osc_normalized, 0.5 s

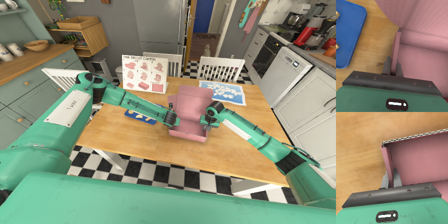R 565 -198 35, -1 0 -100, 13 99 0, 9. L 610 29 27, 50 -7 -86, -14 -99 0, 9. Base. Head 6 49. Camera 135 8 684, 65 7 -75, 11 -99 0

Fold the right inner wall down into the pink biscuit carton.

[0.007, 0.013, 0.000, -0.002, -0.059, -0.001, 0.56, -0.007, -0.021, 0.001, -0.002, 0.009, -0.002, 0.89, 0.000, 0.000, 0.000, 0.000, 0.000]
